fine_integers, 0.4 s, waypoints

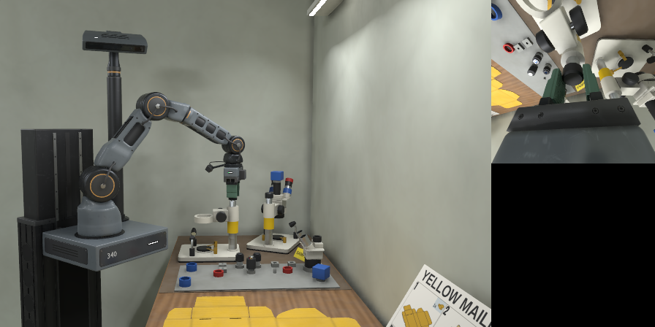R 279 443 1042, 0 0 -100, -41 91 0, 32. Base. Camera 1277 -909 1306, -57 82 -9, 82 57 1
27922,44347,104241,-6627,30707,13,3233,0,0,0

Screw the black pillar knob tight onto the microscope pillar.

27872,44436,104156,6951,30627,2,12,-4,1,8
